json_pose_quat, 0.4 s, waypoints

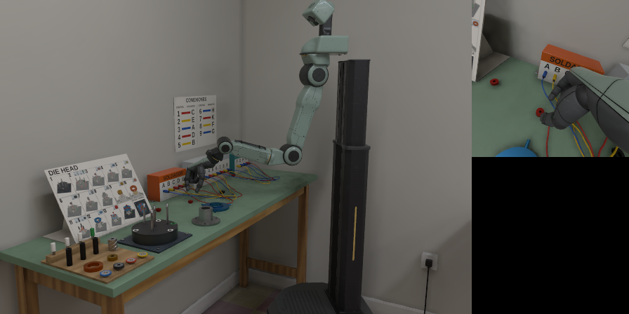R 678 96 72, 20 27 -94, 80 -59 0, 21, tips 19 28 149, 20 84 150, 8 52 89, -13 48 80. Base. Camera 557 2128 586, -4 -98 -18, -100 4 0
{"arm": {"position": [0.678, 0.096, 0.072], "rotation": [0.078, -0.879, -0.444, -0.154], "gripper": 0.021, "thumb": [0.019, 0.028, 0.149], "index": [0.020, 0.084, 0.150], "middle": [0.008, 0.052, 0.089], "ring": [-0.013, 0.048, 0.080]}, "base": [0.000, 0.000, 0.000]}

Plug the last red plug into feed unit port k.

{"arm": {"position": [0.677, 0.095, 0.073], "rotation": [0.079, -0.880, -0.443, -0.152], "gripper": 0.022, "thumb": [0.019, 0.027, 0.149], "index": [0.019, 0.084, 0.150], "middle": [0.008, 0.053, 0.089], "ring": [-0.013, 0.049, 0.080]}}
